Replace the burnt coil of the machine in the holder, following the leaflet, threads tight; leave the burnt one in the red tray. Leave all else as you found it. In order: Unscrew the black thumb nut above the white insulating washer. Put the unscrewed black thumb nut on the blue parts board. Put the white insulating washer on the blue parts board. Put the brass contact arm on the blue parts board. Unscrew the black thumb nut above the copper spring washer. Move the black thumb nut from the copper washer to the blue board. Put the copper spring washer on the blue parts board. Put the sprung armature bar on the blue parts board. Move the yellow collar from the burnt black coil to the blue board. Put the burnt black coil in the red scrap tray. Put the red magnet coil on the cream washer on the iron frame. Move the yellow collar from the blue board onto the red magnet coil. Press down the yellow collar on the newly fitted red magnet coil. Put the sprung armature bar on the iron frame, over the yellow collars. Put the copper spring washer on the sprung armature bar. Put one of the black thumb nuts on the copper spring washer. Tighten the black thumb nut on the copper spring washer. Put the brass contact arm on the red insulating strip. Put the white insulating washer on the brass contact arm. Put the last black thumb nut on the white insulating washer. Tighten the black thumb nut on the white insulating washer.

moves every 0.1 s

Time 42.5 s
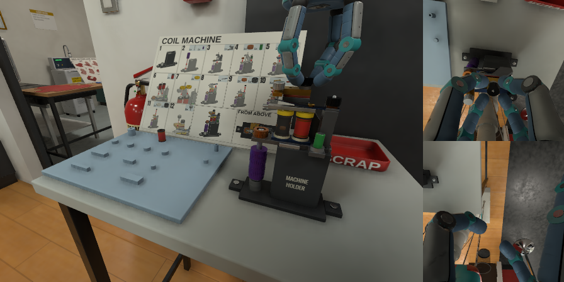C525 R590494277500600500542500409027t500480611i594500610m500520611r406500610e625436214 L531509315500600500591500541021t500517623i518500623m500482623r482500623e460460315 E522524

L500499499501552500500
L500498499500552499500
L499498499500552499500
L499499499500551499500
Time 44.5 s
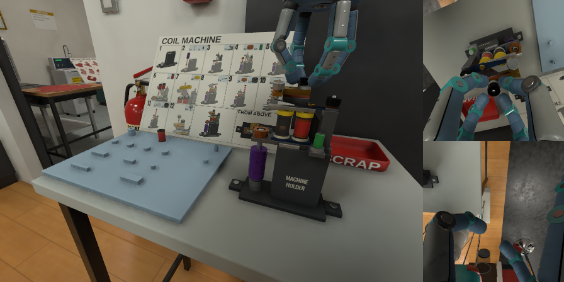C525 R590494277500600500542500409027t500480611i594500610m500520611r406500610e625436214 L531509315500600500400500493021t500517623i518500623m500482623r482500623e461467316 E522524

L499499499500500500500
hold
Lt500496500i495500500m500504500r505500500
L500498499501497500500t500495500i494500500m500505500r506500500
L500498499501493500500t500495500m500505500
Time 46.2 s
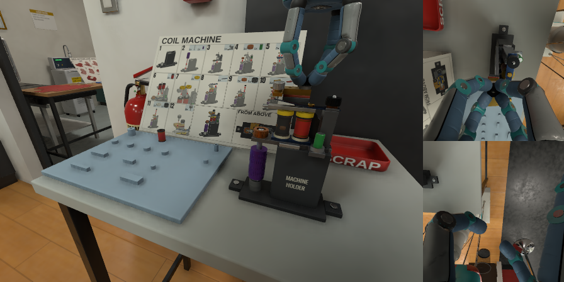C525 R590494277500600500542500409027t500480611i594500610m500520611r406500610e625436214 L531509315500600500545500411010t500512622i512500622m500488622r488500622e460464316 E522524

L499498498500446500500
L499498498500446500500
L500498498500446501500
L500498498500446501500
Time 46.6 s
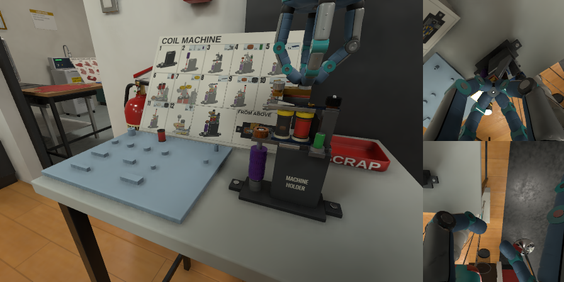C525 R590494277500600500542500409027t500480611i594500610m500520611r406500610e625436214 L531509315500600500598500482010t500512622i512500622m500488622r488500622e460462315 E522524

L500498498500446500500
L499498498500446500500
L500498498500446501500
L500498498500446501500
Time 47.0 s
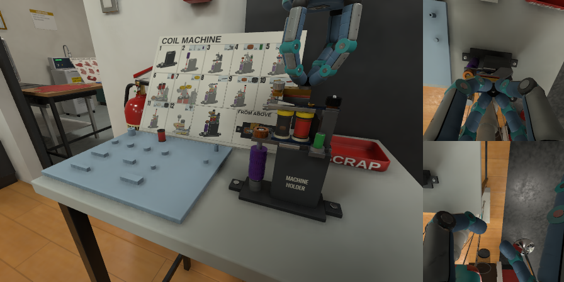C525 R590494277500600500542500409027t500480611i594500610m500520611r406500610e625436214 L531509315500600500581500559010t500512622i512500622m500488622r488500622e460460315 E522524

L500498498500446501500
L500498498500446501500
L500498499501445500500
L500498499501446500500
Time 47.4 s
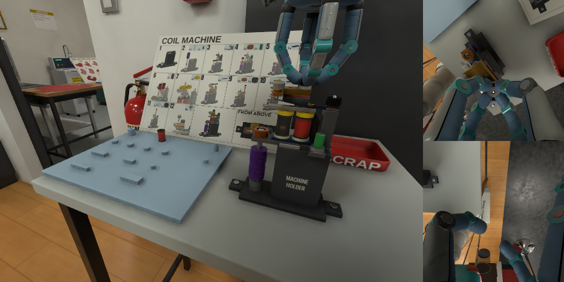C525 R590494277500600500542500409027t500480611i594500610m500520611r406500610e625436214 L531509315500600500512500599010t500512622i512500622m500488622r488500622e460458315 E522524

L500498499500446500500
L500498499500446501500
L500498499500446501500
L499498499500446500500
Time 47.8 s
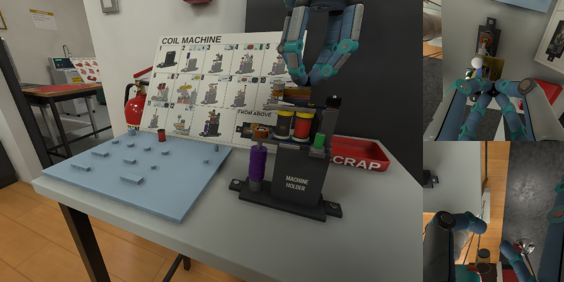C525 R590494277500600500542500409027t500480611i594500610m500520611r406500610e625436214 L531509315500600500436500577010t500512622i512500622m500488622r488500622e460455314 E522524

L499498499500446500500
L500499499500449500500
L499498499500468500500
L499498499500488500500
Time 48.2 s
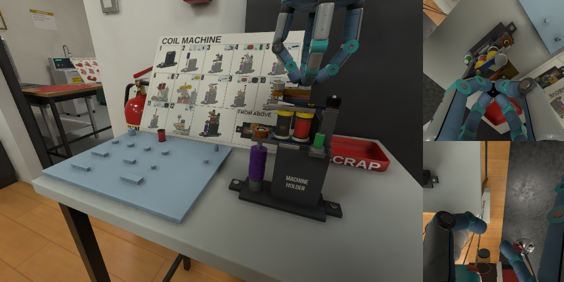C525 R590494277500600500542500409027t500480611i594500610m500520611r406500610e625436214 L531509315500600500404500528010t500512622i512500622m500488622r488500622e460452313 E522524

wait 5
L499498499
hold
hold
L499498499500504500500t500496498i494500497m500506497r507500497
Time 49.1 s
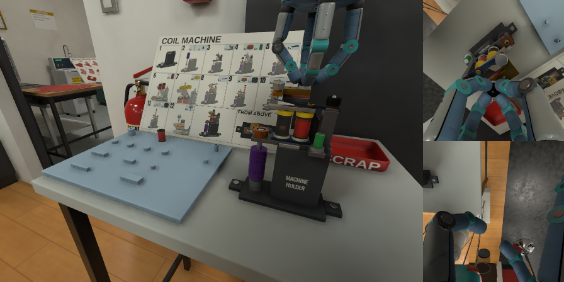C525 R590494277500600500542500409027t500480611i594500610m500520611r406500610e625436214 L531509315500600500404500528010t500512622i512500622m500488622r488500622e460452313 E522524

L499498499500511500500t500501500i499500500m500501500r501500500
L499498499500528500500t500502500i501500500m500499500r499500500
L499498499500544500500t500503500i503500500m500498500r497500500
L499499499500551500500m500498499r498500499
